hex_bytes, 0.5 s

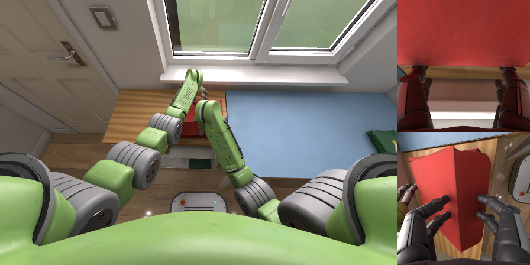R 33 631 378, 0 93 36, -1 36 -93, 53, tips 18 -34 146, 18 34 147, -18 34 147, -18 -34 146. L -24 707 637, 0 91 41, -100 -1 1, 126, tips 19 75 146, 18 -74 146, -18 -74 146, -18 74 147. Base. Head 0 62. Camera 778, 0 88 47, 100 0 0

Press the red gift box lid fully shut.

7F67DE8558FD7F98039668007FE80D800800800800800800800800800800800800800800800000800800800800800800800800800800800800800800800800800
